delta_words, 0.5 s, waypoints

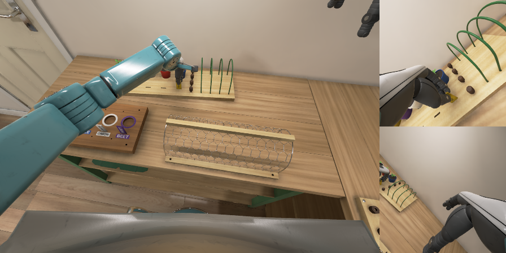R 320 156 362, 0 100 0, 3 0 100, 96, tips 15 -12 123, 21 106 124, 4 106 125. L -46 476 526, 0 100 0, -6 0 -100, 0, tips 15 -37 124, 24 -53 125, 7 -53 126. Base. Head 2 58. Camera 543, 0 85 53, 100 0 0

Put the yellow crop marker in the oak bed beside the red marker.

R right 0 L left 5 up 20 near 2t500493499i500504500m499505499
